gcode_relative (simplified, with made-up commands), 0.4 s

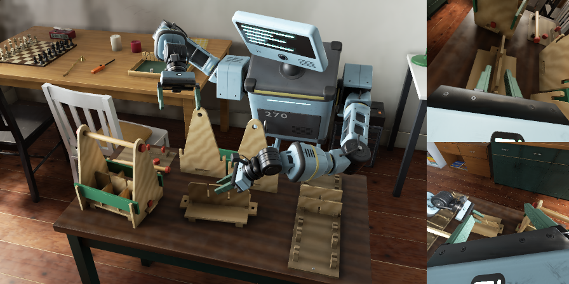R 521 -318 376, 78 34 -53, 48 -86 16, 110. L 584 -170 112, 8 -79 -61, -99 -11 1, 30. Base. Camera 1598 126 1010, -79 -25 -56, -28 96 -2

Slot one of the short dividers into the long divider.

T2 G91 G1 X-9.4 Y69.4 Z21.9 A0.5 B0.0 C-0.9 S29.5
